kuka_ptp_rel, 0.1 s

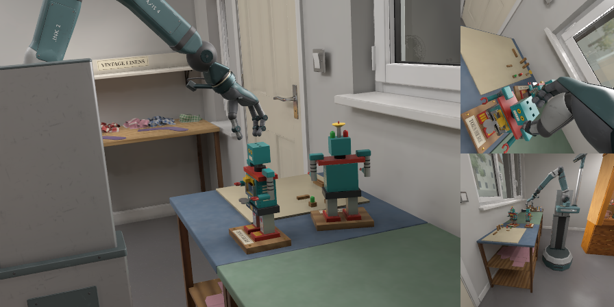R joints 84 14 122 7 -16, 119 -498 301, -16 -4 -99, 32 -95 -2, 41, tips 15 19 124, 24 74 125, 6 74 125. Torso joints 698. Base. Camera -1183 -83 557, 94 -26 -22, -28 -96 -8

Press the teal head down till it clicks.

PTP_REL {A1 0.29, A2 -0.42, A3 1.36, A4 -2.45, A5 3.35}
